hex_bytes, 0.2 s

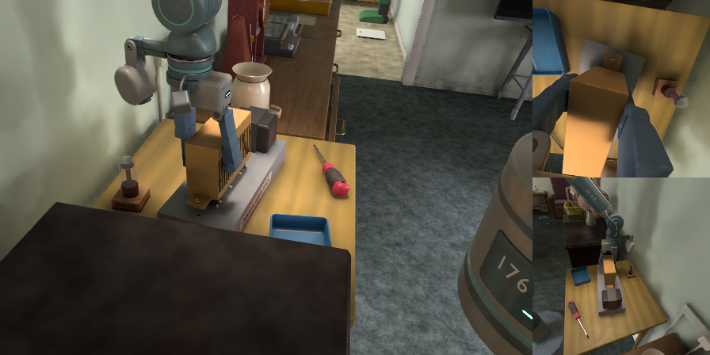R -94 393 626, 0 100 0, -95 0 33, 62. Base. Camera 519, 4 56 83, 100 -7 0

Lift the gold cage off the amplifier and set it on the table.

8007FD6F080080080070A800800800
